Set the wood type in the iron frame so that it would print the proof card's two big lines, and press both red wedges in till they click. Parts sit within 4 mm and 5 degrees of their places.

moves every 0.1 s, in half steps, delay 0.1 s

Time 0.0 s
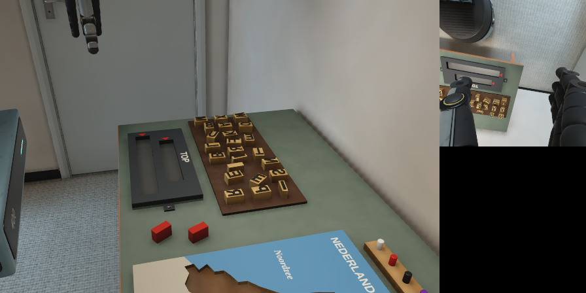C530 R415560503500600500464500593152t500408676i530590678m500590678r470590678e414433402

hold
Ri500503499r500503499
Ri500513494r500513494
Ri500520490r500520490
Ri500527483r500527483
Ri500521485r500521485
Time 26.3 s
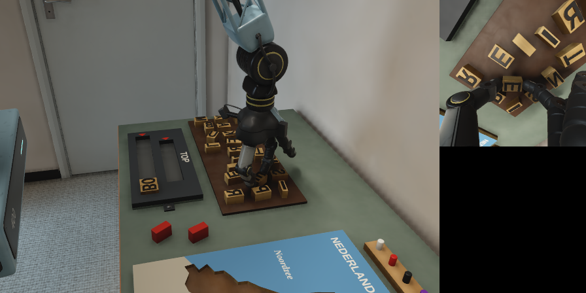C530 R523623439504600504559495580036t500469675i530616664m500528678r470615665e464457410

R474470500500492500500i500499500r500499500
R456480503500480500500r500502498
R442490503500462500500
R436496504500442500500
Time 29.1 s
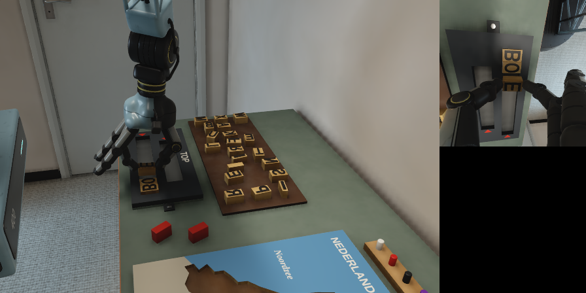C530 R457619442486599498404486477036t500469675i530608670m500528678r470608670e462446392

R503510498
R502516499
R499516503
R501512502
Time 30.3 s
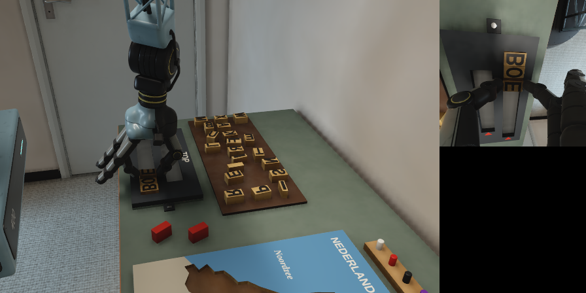C530 R458624441488599503403489476036t500470675i530608670m500529678r470608670e464448394

R496504498503500486500
R497504499502500489500t500502500m500493498
hold
hold
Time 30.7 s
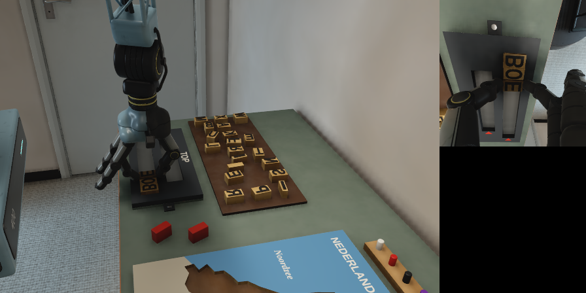C530 R457624440497600506403498476036t500470675i530608670m500529678r470608670e454445401

hold
Rt500501500i500503498m500497499r500503498
Rt500500499i500501500m500499500r500501500
Rt500499500m500501500
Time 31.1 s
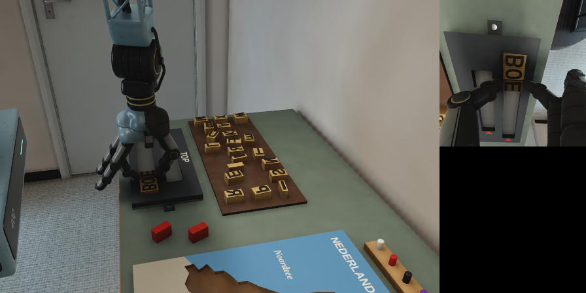C530 R457624440498600505403499476036t500469676i530608670m500529678r470608670e453445402

hold
Rt500498500i500499501m500501500r500499501
Rt500497500i500498502r500498502
Rm500501500
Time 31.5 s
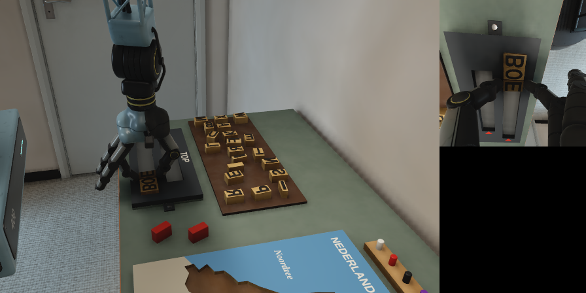C530 R458624440498600505403499476038t500469675i530608670m500531678r470608670e453445402

Rt500497501i500501500r500501500
R499492498
R499478498t500497501
R505468504t500499500i500507495r500507495
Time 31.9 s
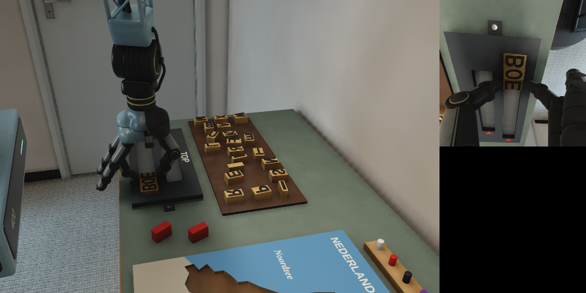C530 R458624440498600505403499476041t500467675i530606671m500532678r470606671e452445401

R515464516i500511492r500511492
R533472536i500512491r500512491
R554482556498498501500i500510492r500510492
R568492570i500506494r500507494
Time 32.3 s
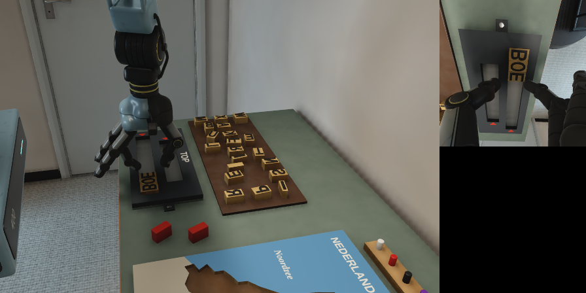C530 R461617444498600505403499476043t500465676i530617663m500532678r470617663e453442395

R578498578497498499500i500504496e543534522
R580500581497498499500e540538528
R580500584e541542530
R580500581498500501500r500501499e543546529
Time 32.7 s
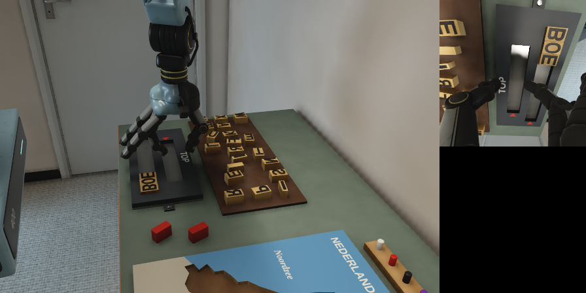C530 R475616459497600503403498475043t500465676i530624658m500532678r470624658e462449398

R580500581497498499500
R578500582
R580500584499498498500
R578500578
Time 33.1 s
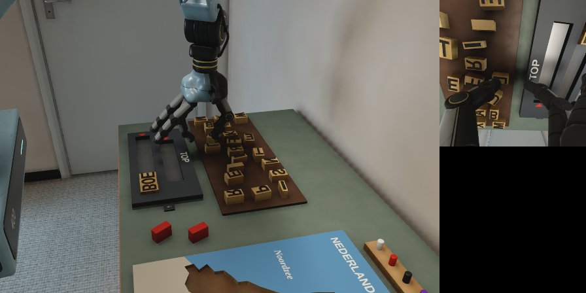C530 R492616476496600501404497473043t500465676i530624657m500532678r470625657e471459405

R572504572499498498500
R557508561
R540514543500500500500
R523514523
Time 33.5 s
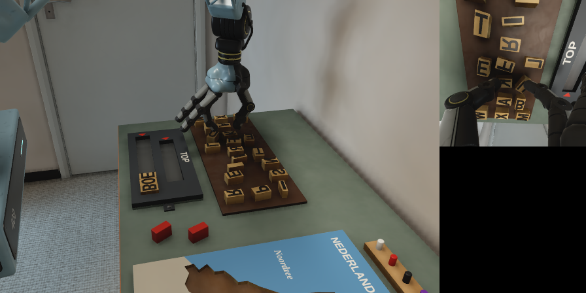C530 R506617491496600499404496473043t500465676i530624657m500532678r470625657e478470411

R511508509
hold
hold
hold
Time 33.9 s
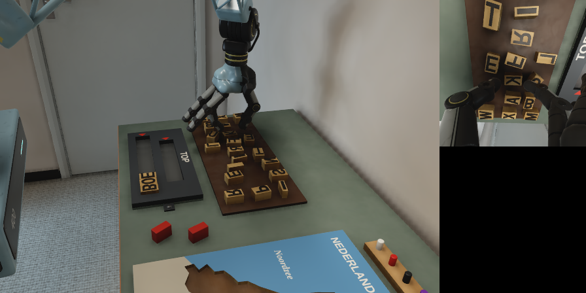C530 R509619495496600499404496473043t500465676i530624657m500532678r470625657e480474413

R497506499
R497512499502498499500
R499520498
R500522500
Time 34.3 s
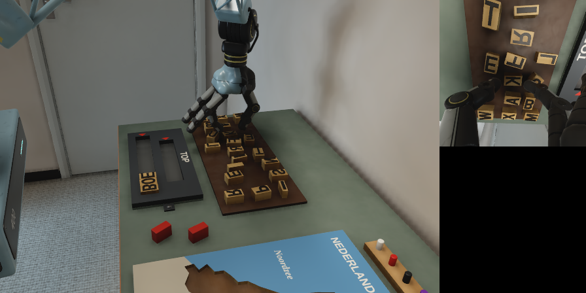C530 R509620495496600500404496472043t500465676i530624657m500532678r470625657e480474414

R500520500
R498516501
R499510498
hold
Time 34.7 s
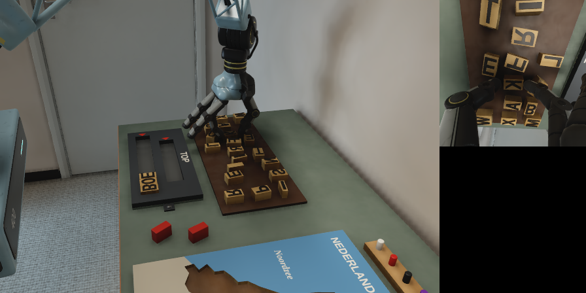C530 R509624495497600500404497472043t500465676i530624657m500532678r470625657e481476415

hold
hold
Rt500503500m500496500
Rt500501500m500498500
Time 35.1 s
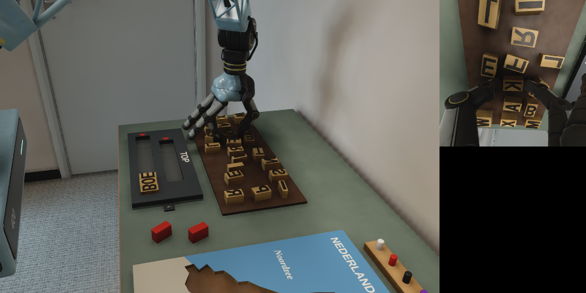C530 R509625495497600500404497472043t500465676i530624657m500532678r470625657e481477415

Rt500504499i500496504m500494498r500496503
Rt500502500i500501500m500498500r500500499
Rt500501500m500498500r500501499
Rt500503499i500498501m500495499r500498502
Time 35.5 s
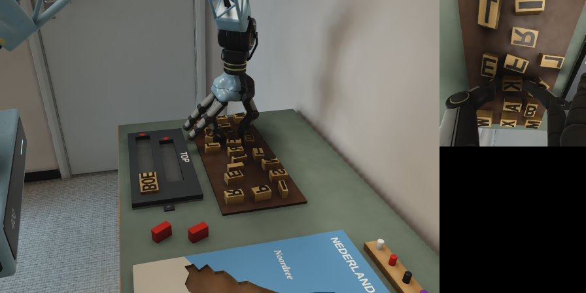C530 R509624495497600500404497472038t500467676i530624658m500529678r470623658e481477415

R500492500i500495504m500494498r500495504
R500478500t500504499i500494505r500492506
R498466497i500497502r500492506
R492464491m500495499r500494505
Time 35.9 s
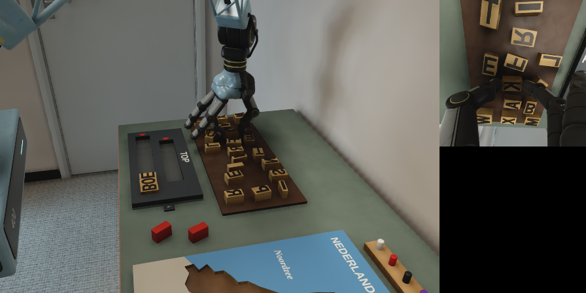C530 R509622495497600500404497472036t500468675i530615666m500527677r470617662e481476414

R477470479i500501499r500494504
R456480462498500501500i500503498r500493505
R436490444r500493505
R424496433498502504500e468450473
